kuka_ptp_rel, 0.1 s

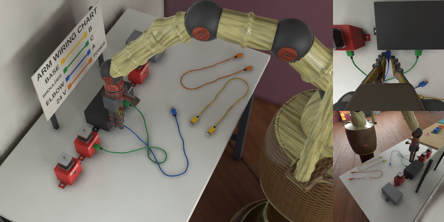R joints -33 50 26 64 0 39 9, 622 386 878, 0 1 -100, 41 -91 -1, 16. Torso joints 359. Base. Camera -297 932 2338, 46 -39 -80, -66 -75 -1

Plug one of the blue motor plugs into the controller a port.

PTP_REL {A1 0.02, A2 0.42, A3 -0.23, A4 -0.50, A5 0.01, A6 0.34, A7 -0.03}
GRIP(0.0)
